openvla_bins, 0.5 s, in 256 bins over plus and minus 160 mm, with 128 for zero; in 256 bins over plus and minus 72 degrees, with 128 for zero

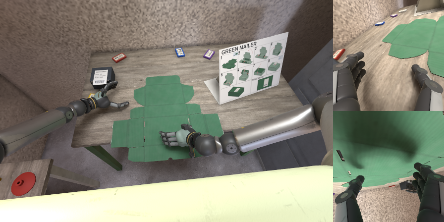R 40 100 750, -42 -8 90, -85 38 -37, 115, tips 0 -67 145, 23 65 147, 0 65 147, -23 65 147. L -261 -95 868, 65 -36 67, 57 82 -12, 110, tips 0 65 145, 23 -63 147, 0 -63 147, -23 -63 147. Base. Head -6 58. Camera 1539, 0 -52 -85

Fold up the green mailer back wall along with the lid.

128 141 146 128 129 130 232 128 128 128 128 128 128 128 128 128 128 128 128 128 128 128 128 128 128 223 128 128 128 128 128 128 128 128 128 128 128 128 128 128 128 128 128
